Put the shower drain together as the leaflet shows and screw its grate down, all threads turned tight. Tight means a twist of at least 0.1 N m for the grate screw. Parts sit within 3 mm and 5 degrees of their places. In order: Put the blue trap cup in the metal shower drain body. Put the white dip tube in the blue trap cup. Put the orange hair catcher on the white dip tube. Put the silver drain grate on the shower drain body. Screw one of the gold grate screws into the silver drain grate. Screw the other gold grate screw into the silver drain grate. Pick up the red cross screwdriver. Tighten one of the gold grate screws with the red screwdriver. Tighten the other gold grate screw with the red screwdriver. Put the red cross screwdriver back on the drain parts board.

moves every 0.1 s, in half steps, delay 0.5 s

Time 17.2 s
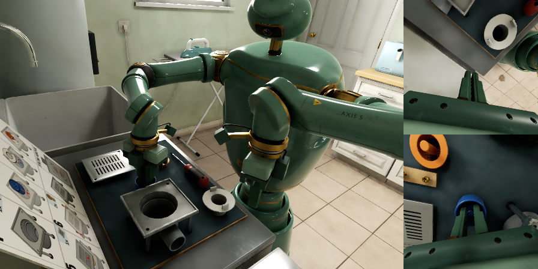C529 R472622386500600500587500450011e455568458 L534596349500600500548500588003e601542320

R502474500
R502444500
R500416500
R502402498500506500500
R510418479500532500500
R521446458500562500500
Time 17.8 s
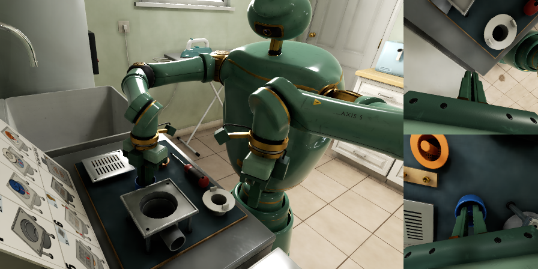C529 R471621386500600500587500450011e455566458 L534596349500600500548500588003e601542320

R525474444500582500500e537500441
R527492440500588502500e543514438
R527502440498590502500
R527502438496590502500
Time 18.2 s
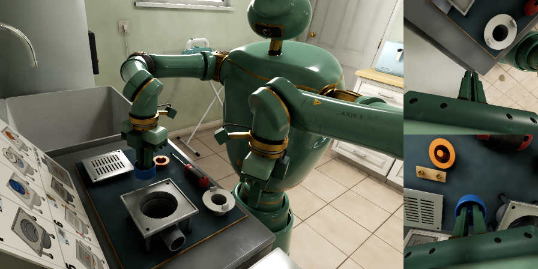C529 R472603386500600499584500446011e457555455 L534596349500600500548500588003e601542320

R527502438496590502500
R527504440498588500500
R525504444498580500500e564496450
R522502454498568502500e559490459
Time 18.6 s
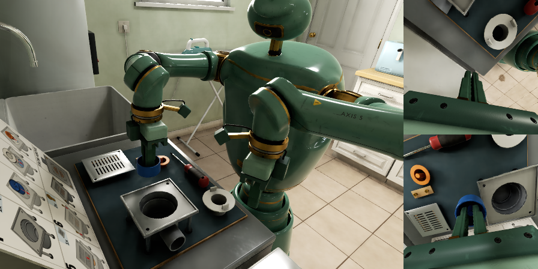C529 R477599373500600501538501408011e466556442 L534596349500600500548500588003e601542320

R512498473496540502500e534492475
R503500490498514502500
R498498500498502500500
R500500502
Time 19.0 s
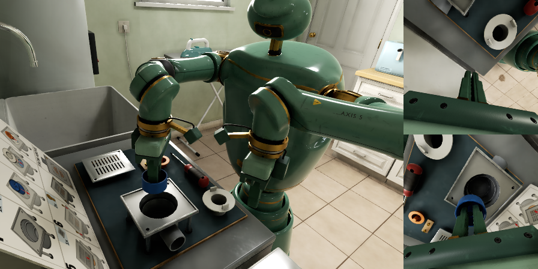C529 R483600361501600501473502404011e479556430 L534596349500600499548500588003e601542320

hold
R500502502
R500514502
R500530502
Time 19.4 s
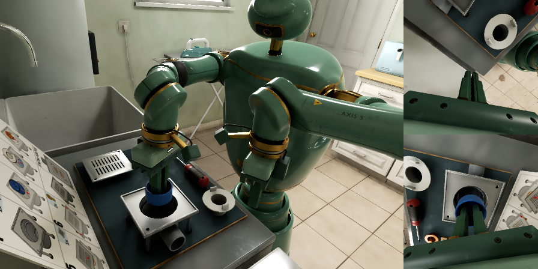C529 R485600355500600501449501414011e484555427 L534596349500600500548500588003e601542320

R500540502
R500546502
R502548502
R502546500
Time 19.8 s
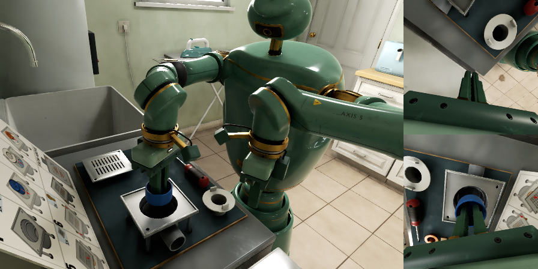C529 R485600356500600500450500414011e483556427 L534596349500600500548500588003e601542320

R500542500
R500536502
R500528502
R500518500e500504500
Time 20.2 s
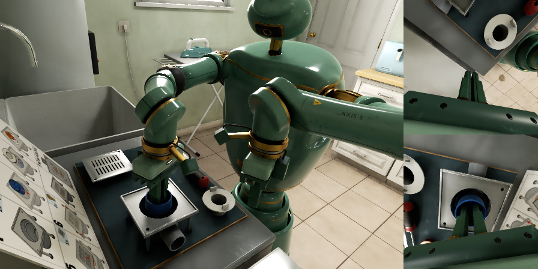C529 R485610356500600500450500414011e482563428 L534596349500600500548500588003e601542320

R500508500e500498500
Re498498500
hold
hold
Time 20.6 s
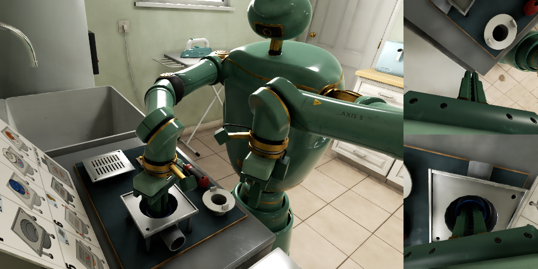C529 R485619356500600500450500414011e482568428 L534596349500600500548500588003e601542320

R502502502500500500511
hold
R500500500
hold
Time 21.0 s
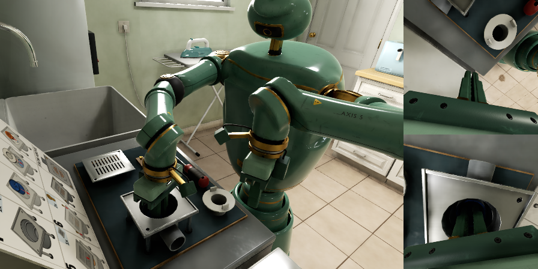C529 R485620356500600500450500414011e482567428 L534596349500600500548500588003e601542320

hold
hold
hold
hold
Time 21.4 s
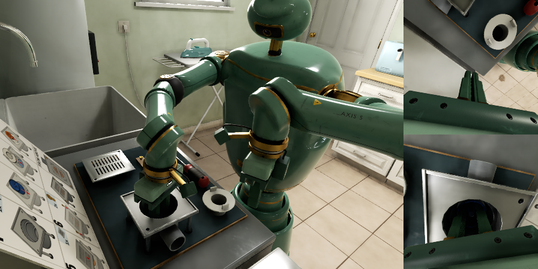C529 R485621356500600500450500414022e482567428 L534596349500600500548500588003e601542320

R500498502
hold
R500498502
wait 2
R500470500
R500438504 L498498504500502500500
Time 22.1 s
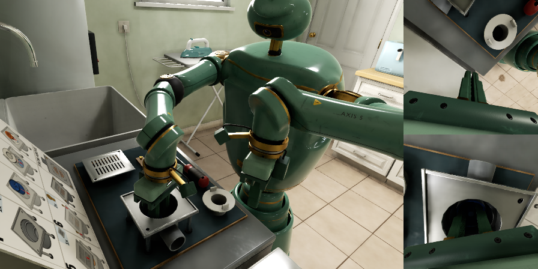C529 R485620356500600500450500414022e481567428 L534596349500600500548500588003e601542320

R501412514500502500500 L488500521500512500500
R499404530 L471502543500522500500
R496434567 L455506566500532500500
R493474603500502500504 L445508581500540500500
R492496623502504498500 L441514587500544500500
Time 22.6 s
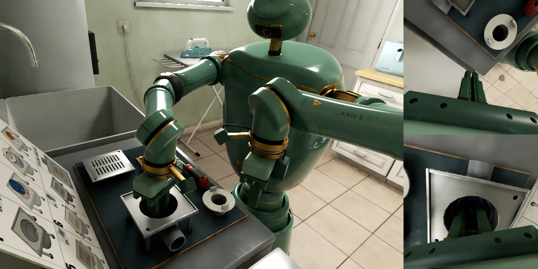C529 R485614356500600500449500414022e481563429 L534596349500600500548500588003e601542320

R493502627502504498500 L443522585500544502500
R493502627502504498500 L462532555502528502500
R493502629502504498500 L484538523502512502500
R495504627504504498500e454522602 L499528506
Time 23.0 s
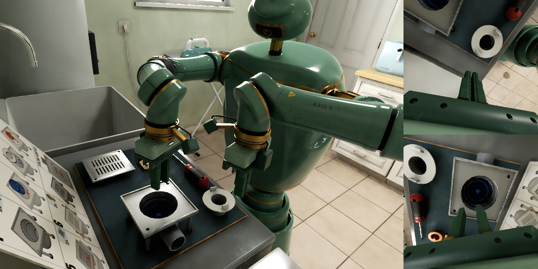C529 R484600369499600499448499414025e468556439 L525598362500600499567500575003e586540322

R494508621504504498500e466524597
R495524589 L502500500500500500500
R498540546 L500498500
R501532516
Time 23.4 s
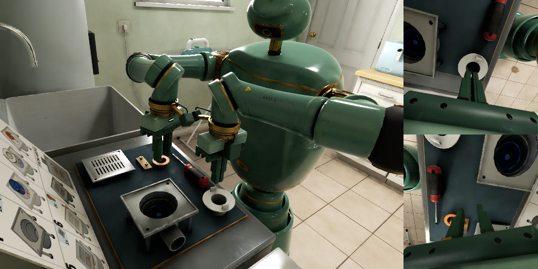C529 R482600396500600498446498416026e453560462 L517604374500600500581500558003e571543324

hold
hold
hold
L508516497
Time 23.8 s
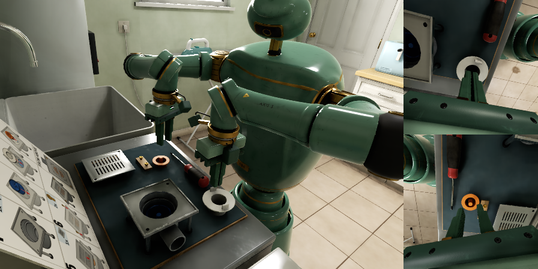C529 R480605414500600499444499417026e448566478 L517606374500600500581500558003e570544324

L514534495
L518542495
L516546497498500500500
L510542499
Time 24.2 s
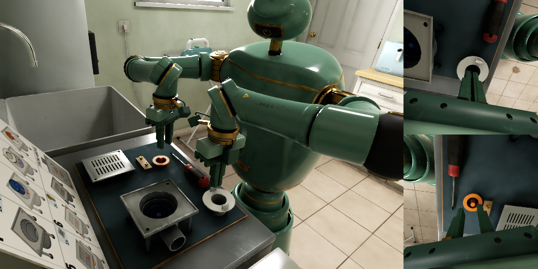C529 R481606415500600500444500417026e448566478 L517606374500600500581500558003e570544324

L504536500
L502524500
L500512500500500500517
hold
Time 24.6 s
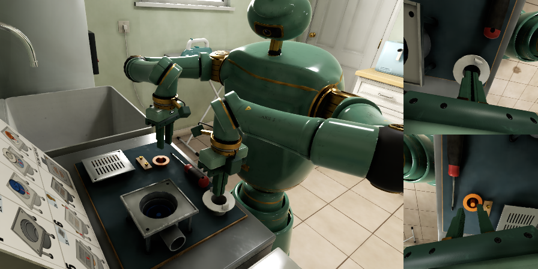C529 R481606415500600500444500417026e448566478 L520615373500600500581500558003e572549322

hold
hold
hold
hold
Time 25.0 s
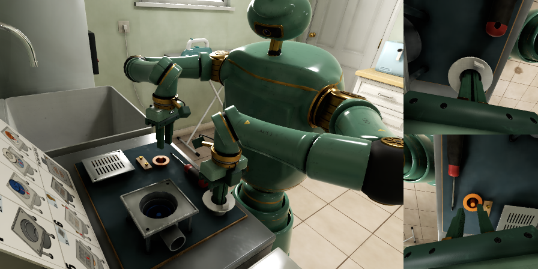C529 R481606415500600500444500417026e448566478 L520620373500600499581500558011e571553322

L500468502
L500434502
L498406500500502500500
L492394497500512500500
L463420485500544498500
L431460472500578498500
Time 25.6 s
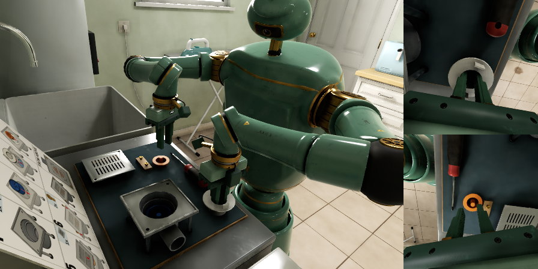C529 R480606414501600500444500417026e448567478 L520618373500600499581500558017e572551322

L415490463500596498500
L412500459500600498500
L412504461498600498500
L415504463498598500500
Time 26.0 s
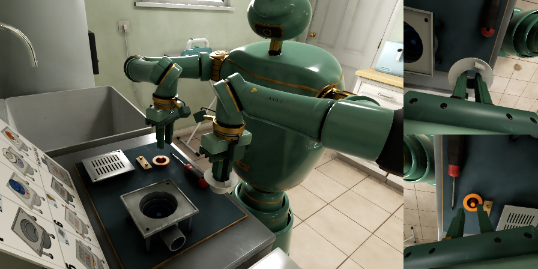C529 R481606415500600500444500417026e448566478 L517598371500600499589501546016e573540324

L423504466498586500500
L437506471498572500500
L465504485500542502500
L490502495500516502500
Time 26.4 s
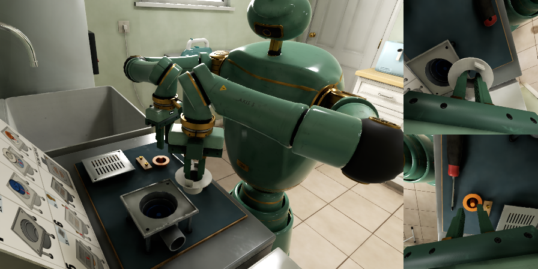C529 R481606415500600500444500417026e448566478 L498597363501600500597499475016e561549327

hold
hold
hold
L496512500
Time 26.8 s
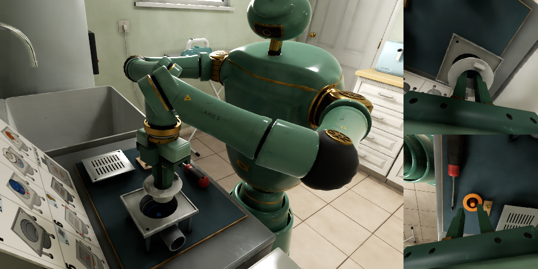C529 R480606415500600500444500417026e448566478 L485598358501600500572500431016e552556331

L494528500498498500500
L496538502
L500542502
L500542500
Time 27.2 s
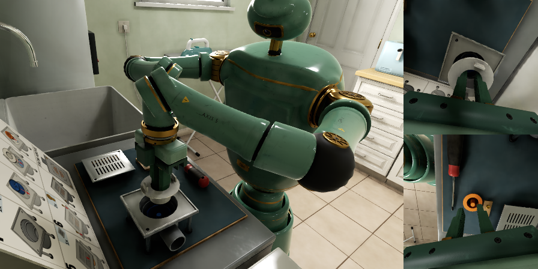C529 R480606415500600500444500417026e448566478 L485598358500600500571500429016e552557331

L500538500
L500528500
L502518500
L502508502
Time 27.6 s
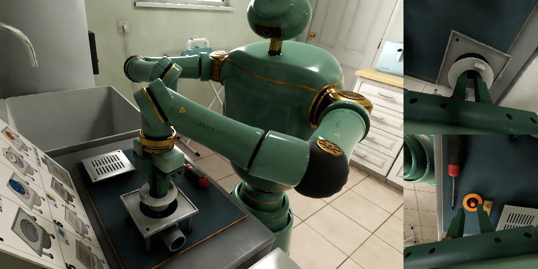C529 R480606415501600500444500417026e448566478 L484606358500600499571499430016e551562331

hold
hold
hold
hold
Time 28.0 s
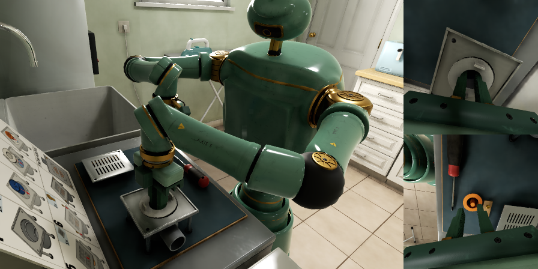C529 R481606415500600500444500417026e448566478 L484612358500600499571500430016e551566331

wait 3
L500504502
L500512502
L500518502
L500516502
L500510500
hold
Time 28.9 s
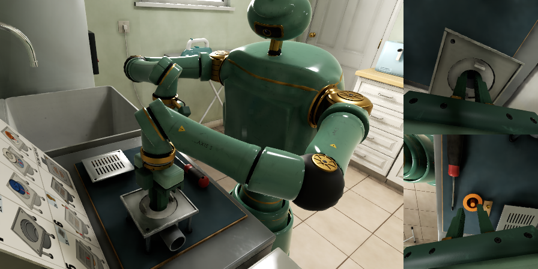C529 R481606415500600500444500417026e448566478 L484613358500600499571499430016e551567331

L500504500500500500500
hold
L502504500500500500492
hold
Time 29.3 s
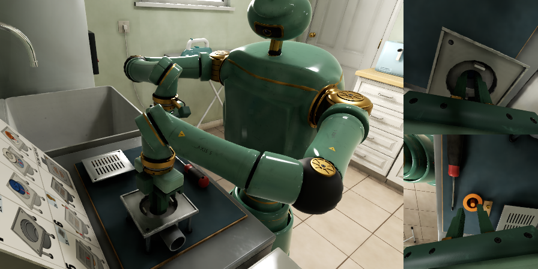C529 R481606415500600500444500417026e448566478 L484616358500600499571500430016e551569331

hold
L500500502
hold
hold
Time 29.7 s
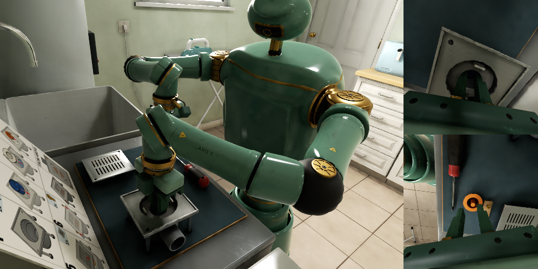C529 R481606415500600500444500417026e448566478 L484616358499600500571500430016e552569331

hold
R492522505 L500474500
R485544507500500502500 L504446500500498500500
R487552507 L516422495500484500500
R494550502 L535416483500468500500
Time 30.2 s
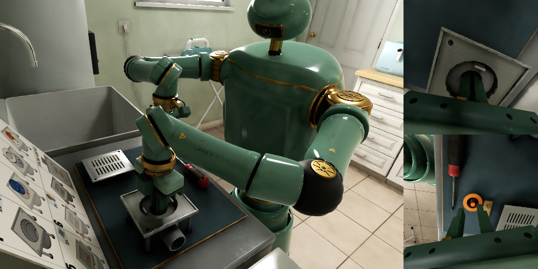C529 R480606415500600500444500417026e448566478 L484616358499600500571500430006e552569331

R500536502 L565442466500442500500
R500518502498500500481 L593474454500418500540
R502506500 L604490449500408500540
L604492451502406500540
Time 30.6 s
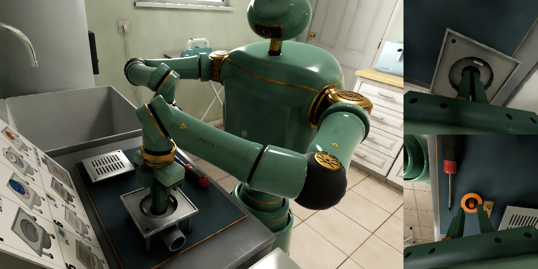C529 R478614416500600500444500417026e448571480 L485607357499600500575500433006e553562330

L604494451502406500526
L602494449502408500500
L589496456502422498500
L570496468500440498500
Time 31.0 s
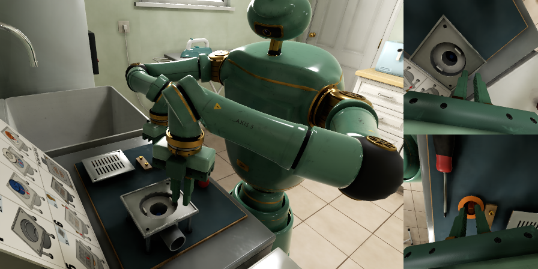C529 R478619416500600499444499417011e448574482 L502599348499600499598501481044e570552322

L539498483500464498500
hold
hold
hold
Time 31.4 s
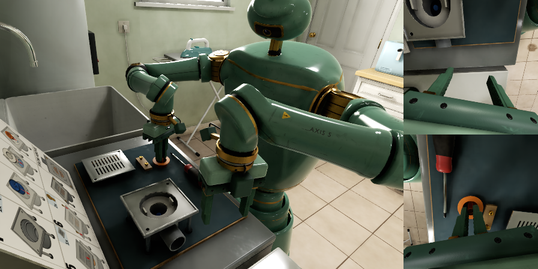C529 R478619416500600499444499417011e448574481 L523597338499600500589501545070e593549319

hold
hold
R500472500
R500440500
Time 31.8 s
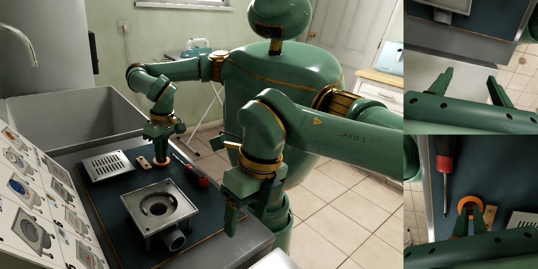C529 R478619416500600499444499417011e448574481 L528597336500600500581500558070e598549319

R502408500 L502498500
R501396492
R506418455502502500500
R511454415
R513482389
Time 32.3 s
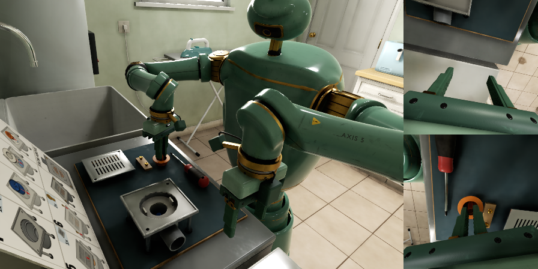C529 R478613416500600499444499417011e448570481 L527597336500600500581500558070e598549319

R512496381498500502500
R512502379
R512502377
R512502377
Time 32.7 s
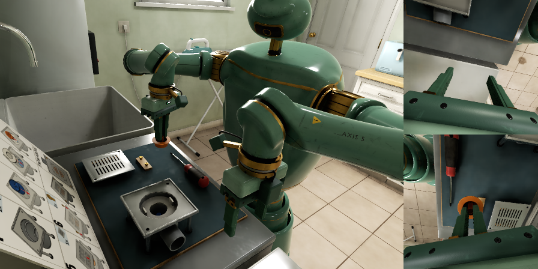C529 R479596406500600501444501417011e450558470 L528597336500600500581500558070e598549319

R512502379
R511502393
R509502413
R506502451
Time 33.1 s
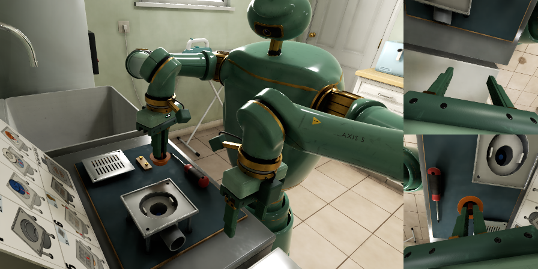C529 R482596380500600502444501417011e461555448 L528597336500600500581500558070e598549319

R501500484496500502500
hold
hold
hold
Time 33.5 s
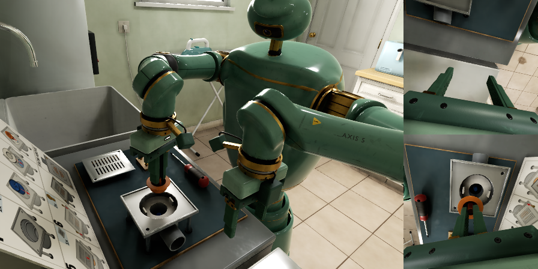C529 R484597358501600501444502417011e481552429 L528597335500600500581500558070e598549319

hold
hold
R502502500
hold
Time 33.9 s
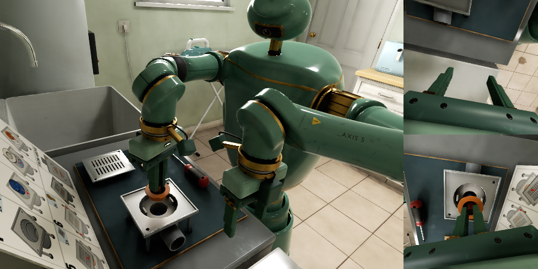C529 R484597356500600500444500417011e483552428 L528597336500600500581500558070e598549319

hold
R500498502
hold
R502506502
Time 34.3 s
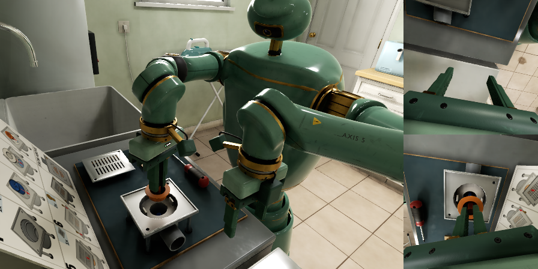C529 R485597356500600500444500417011e483552428 L528597335500600500581500558070e598549319

R506520501
R506534501
R502540502
R500540500
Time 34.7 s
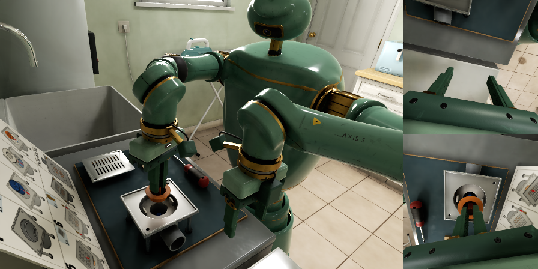C529 R485597356500600500444500417011e483552428 L528597335500600500581500558070e598549319

R500536500
R502528502
R502520502
R500512502
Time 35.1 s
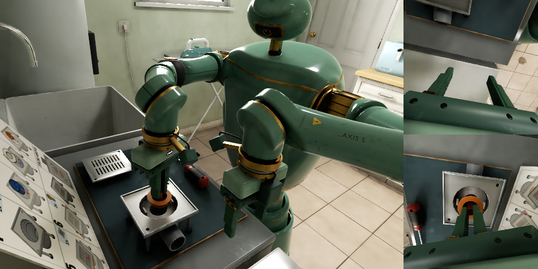C529 R485604356500600500443500418011e482556428 L528597335500600500581500558070e598549319

R500506500500500498500
hold
hold
R502504500500500500513
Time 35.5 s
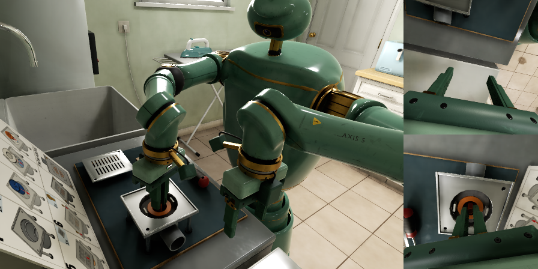C529 R485610356499600500443499418011e481560428 L528597335500600500581500558070e598549319

hold
hold
hold
R500496502
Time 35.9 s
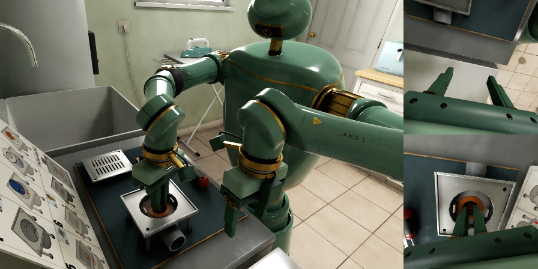C529 R485611356500600500443500418011e481560428 L528597336500600500581500558070e598549319

hold
hold
hold
hold
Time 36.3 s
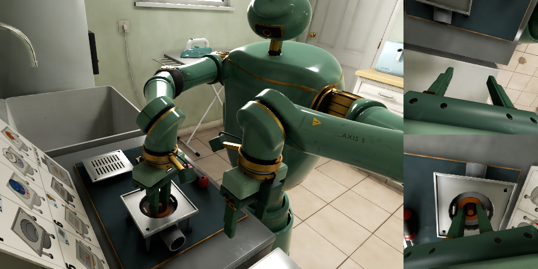C529 R486611356500600500443500418024e481561428 L528597335500600500581500558070e598549319

hold
R500498502
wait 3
R500474500 L470500523502500502500
R495450506 L438502545
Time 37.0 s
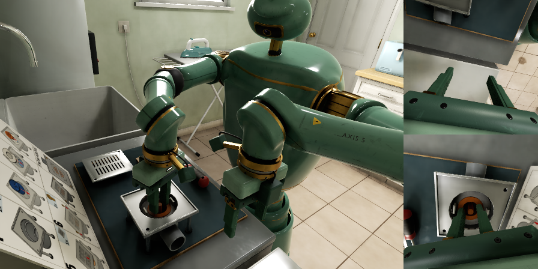C529 R485611356500600500443500418024e481561428 L528597335500600500581500558070e598549319

R473448534498504498500e460480529 L413502561504500504500
R449460562496510496540e423494563 L403502568506500505500
R433476582496512496540e410506582 L398502573506500505500
R427492590496512494538e413514592 L398504573506500505500
R425500593496514494500 L398502571504500506500
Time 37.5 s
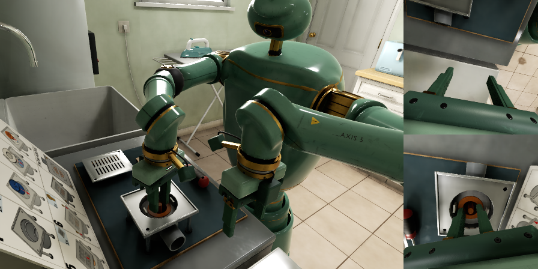C529 R485607356500600500444500417024e481557429 L523597338499600501581500558070e591548319

R426500595496514494500 L398502571505500508500
R426500595498514494500 L398502573507500507500
R425500593498514494500 L400502573507500507500
R425500593497514492500 L398504573507500507500
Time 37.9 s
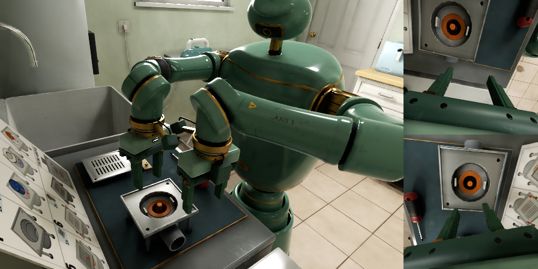C529 R474600369502600496438498422070e463558445 L503598353497600505581499558070e569546324

R424500595495514492500 L398504573507500507500
R425500593496512494500 L400508571504500506500
R425500593498512494500 L407514566504500506500
R427504590498512494500 L440530545
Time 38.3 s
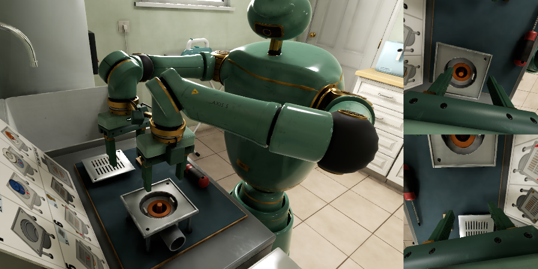C529 R457600389505600492430498429070e451561467 L481599368494599509581499558070e548547335

R431510584498512494500 L472540520
R456526556498508496500 L490528505500500504500
R480538524
R495528506500502500500
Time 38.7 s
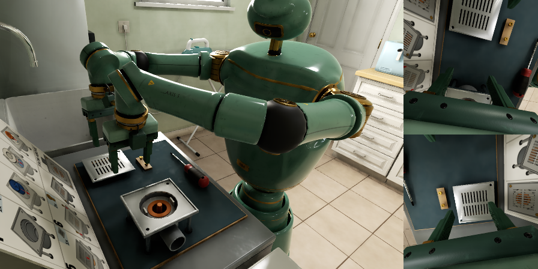C529 R440600409508599487423498436070e446563488 L459600384491599514582499558070e531552353

hold
hold
hold
L502500500
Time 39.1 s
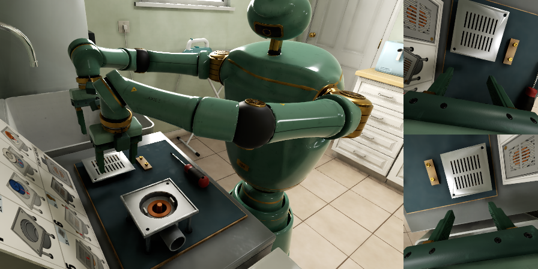C529 R428604423511598484419500441070e446566499 L453607388490598515582500558070e528556357

hold
R502500498
hold
R502498500
hold
